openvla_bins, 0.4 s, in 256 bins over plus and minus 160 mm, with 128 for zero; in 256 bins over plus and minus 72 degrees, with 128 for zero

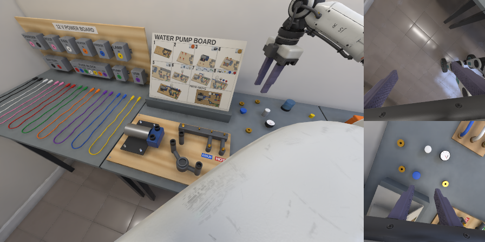R 336 -148 547, -1 66 75, 6 75 -66, 47. L -502 236 114, 0 65 76, 83 -42 37, 128. Base. Head -34 49. Camera 511, 0 -66 -76

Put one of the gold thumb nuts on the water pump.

135 85 180 128 132 132 95 128 128 128 128 128 128 255 128 128 128 128 128
